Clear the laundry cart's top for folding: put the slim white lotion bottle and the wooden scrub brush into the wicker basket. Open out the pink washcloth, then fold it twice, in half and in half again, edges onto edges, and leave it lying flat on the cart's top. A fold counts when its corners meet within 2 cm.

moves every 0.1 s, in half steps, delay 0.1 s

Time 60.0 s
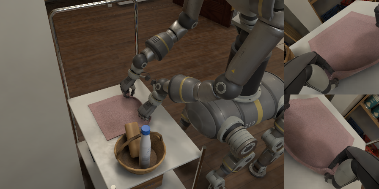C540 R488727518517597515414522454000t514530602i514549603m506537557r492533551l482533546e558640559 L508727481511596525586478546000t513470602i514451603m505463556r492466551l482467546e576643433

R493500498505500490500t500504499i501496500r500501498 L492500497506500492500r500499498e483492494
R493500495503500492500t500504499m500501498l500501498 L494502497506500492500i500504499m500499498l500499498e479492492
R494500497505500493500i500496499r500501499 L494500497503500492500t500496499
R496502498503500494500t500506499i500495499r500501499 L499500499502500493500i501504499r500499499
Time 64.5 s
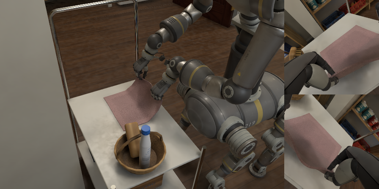C540 R504707531513598512412517455000t513532603i514546604m506538553r491536547l482535543e577626577 L523707492509598519588483545000t513467603i514453604m505462553r491464547l482465543e583645430

R449498474503496497500 L456498473502496496500
R439498469503496497500 L446498468502496496500
R433500466502496496500 L441502462503496494500e462488489
R432504465502496496500 L441506462503496494500e461486490
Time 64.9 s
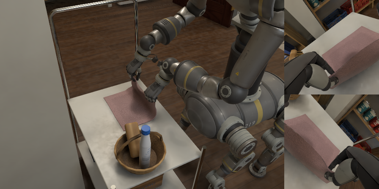C540 R494707526514598514414519453000t513532603i514546604m506538553r491536547l482535543e567631573 L514707487512597520586480547000t513467603i514453604m505462553r491464547l482465543e579643429

R432508465503496494500 L441512462503496494500e463486496
R435512465503498494500 L445516464503496494500e466486501
R440522468503498494500 L449522468503496494500e467486506
R446530471503496494500 L459530473502498496500e467486509
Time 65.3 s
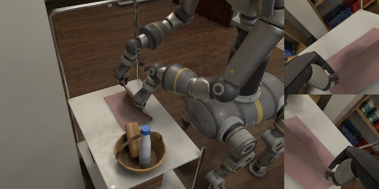C540 R480708518518597516416523452000t513532603i514546604m506538553r491536547l482535543e552636566 L502709479515596523584475549000t513467603i514453604m505462553r491464547l482465543e571640427

R454534477503498494500 L467534479502498496500e464484508
R464534482502498496500 L471534480503498497500e463480507
R472538485503498497500 L475536485503498497500e461480511
R474540486503498497500 L477538486502500496500e464480520
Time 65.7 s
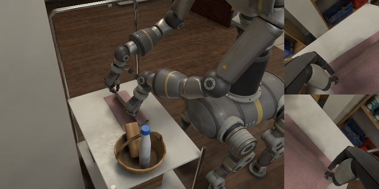C540 R471715513521596518417528451000t513532603i514546604m506538553r491536547l482535543e541639556 L495715475518595525582472550000t513467603i514453604m505462553r491464547l482465543e563637429

R478540488503498497500 L479536486502500496500e471484527
R481532491503500497500 L484528488503498497500e479486527
R489518494 L493516493e489492518
Le497498506
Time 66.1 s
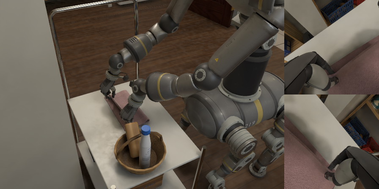C540 R466723510523595521419530450000t513532603i514546604m506538553r491536547l482535543e534640548 L490723472520594526581469550000t513467603i514454604m505462553r491464547l482465543e557633434

hold
hold
hold
hold
R496498501494500505500t500506498i501495498 L497500497494500508500t500494498i501506498m500500501l500500501
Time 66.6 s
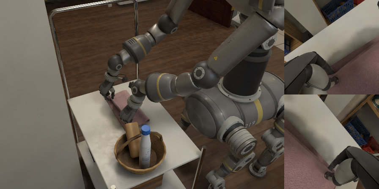C540 R465724510523595521419531451000t513532603i514546604m506538553r491536547l482535543e533640547 L489724471520594527581468550000t513467603i514454604m505462553r491464547l482465543e556633435

R492496500490500512500t500495501i500506501m500500502r500500501l500500502 L493498495489502515500t500506500i500494501m500501504r500500501l501501502
R493496498489500515500t499482501i499519501m499499506r500498506l501498504 L493496495489502515500t499519501i499482501m500501508r500501505l501501504
R493496495491498517500t499478501i499522501r500498507l500499504 L492496494489500515500t500522501i499478501m500500506r500502508l501502506
R493496495491498517500m500500503 L493496495491500517500t500518501m500500503
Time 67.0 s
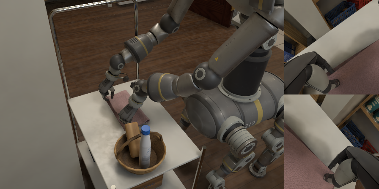C540 R463724509516597516417522449005t513527604i514552605m506537555r491535549l482534545e535640549 L488724470513597521583478551005t513473604i514448605m505464556r491465549l482466544e557633435

R492494494491500517500m500500505r500500504l500500501 L494494497491500517500t500509500m500500503r500501504
R492494494489500515500m500500504r500500502l500500501 L493494495491500517500l500500501
R493496495489500515500 L492496497491500514500l500500501
Rl500500501 L493498498494500508500
